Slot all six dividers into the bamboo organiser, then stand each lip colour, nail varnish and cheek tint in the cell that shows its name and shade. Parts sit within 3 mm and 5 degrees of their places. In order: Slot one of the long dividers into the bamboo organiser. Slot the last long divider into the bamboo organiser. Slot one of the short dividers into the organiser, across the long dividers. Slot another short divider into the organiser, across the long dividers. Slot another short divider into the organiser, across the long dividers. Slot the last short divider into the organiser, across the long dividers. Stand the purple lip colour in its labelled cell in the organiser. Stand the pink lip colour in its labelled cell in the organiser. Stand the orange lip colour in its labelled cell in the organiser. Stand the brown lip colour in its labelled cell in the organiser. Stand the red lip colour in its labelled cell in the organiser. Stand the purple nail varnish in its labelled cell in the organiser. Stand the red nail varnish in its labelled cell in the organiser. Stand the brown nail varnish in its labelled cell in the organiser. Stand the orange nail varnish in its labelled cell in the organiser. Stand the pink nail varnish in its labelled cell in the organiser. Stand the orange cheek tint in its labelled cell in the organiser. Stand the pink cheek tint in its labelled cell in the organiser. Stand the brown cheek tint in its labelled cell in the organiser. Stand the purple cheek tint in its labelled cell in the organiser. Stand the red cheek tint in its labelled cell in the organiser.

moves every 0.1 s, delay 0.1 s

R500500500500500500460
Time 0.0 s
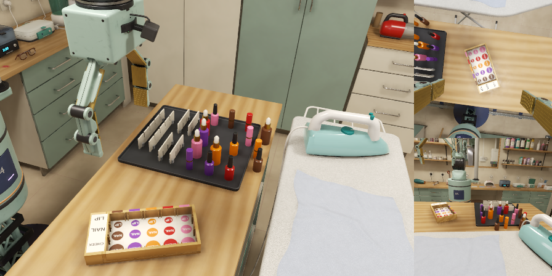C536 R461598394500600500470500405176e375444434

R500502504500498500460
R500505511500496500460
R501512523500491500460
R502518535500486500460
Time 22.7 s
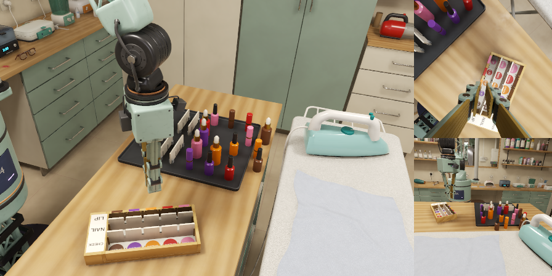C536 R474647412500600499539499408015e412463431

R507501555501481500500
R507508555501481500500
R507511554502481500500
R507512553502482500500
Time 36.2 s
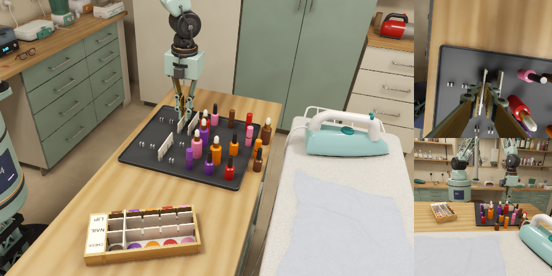C536 R487669526500600500595500469003e431483503

hold
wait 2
R500493500
R500484499
R498471493500499500500
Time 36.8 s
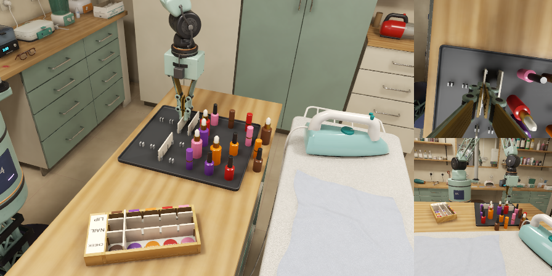C536 R487669526500600500595500469003e431482503

R498464484
R495468467501497501500
R494479453501496502500
R493488445501496502500
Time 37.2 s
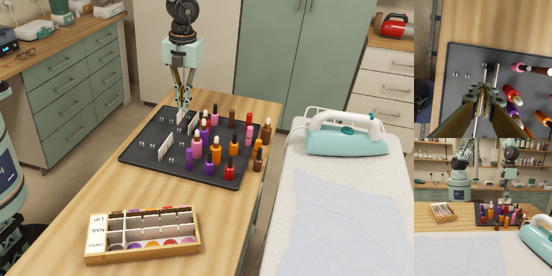C536 R485655519501600500596499471003e423473495

R492491444500495501500
R492494444499494500500
R492496443499494500500
R492497443499494501500
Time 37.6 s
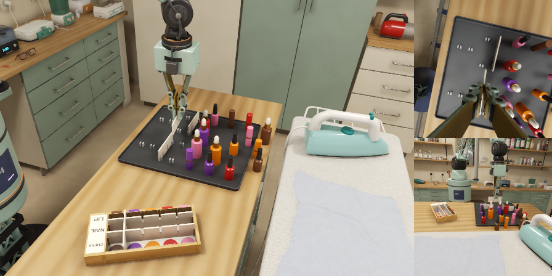C536 R483651498500600503597500478003e420467479

R492498443499493501500
R492499443499493501500
R492500443498493500500
R492500443498493500500
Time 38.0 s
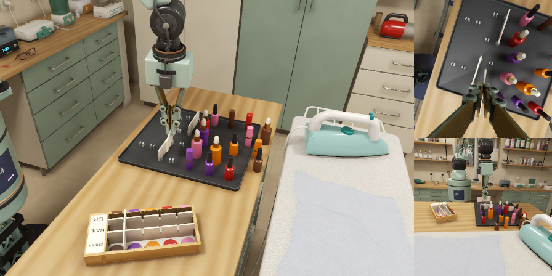C536 R479650471500600505599501488003e418464464

R492500443499493501500
R492500443499493501500
R492501443499493501500
R492501443499493500500
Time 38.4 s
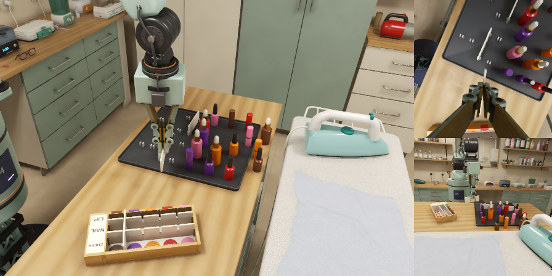C536 R475650448499600506600501498003e416463448

R493501442499494500500
R492501442498494500500
R492501443498494500500
R492502444499495500500
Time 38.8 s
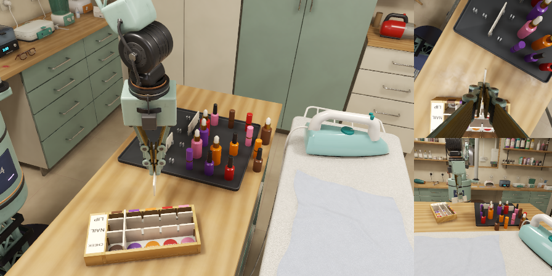C536 R472650424500600508600500508003e414464433

R493502445499496501500
R494503452499497501500
R495504462
R497506477498499500500
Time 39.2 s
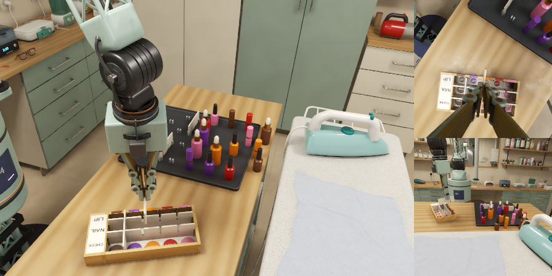C536 R468650401499600509599500514003e412466419

R499508489
R500506497
hold
hold
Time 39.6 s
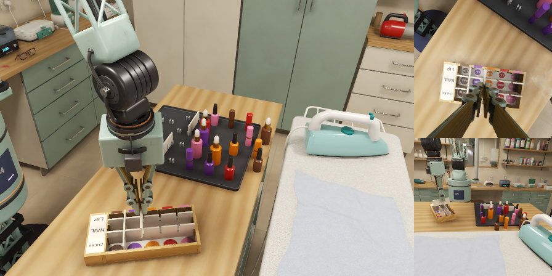C536 R467653395499600508599500515002e413467415

hold
R500503499500499500500
R500506498
R501511498
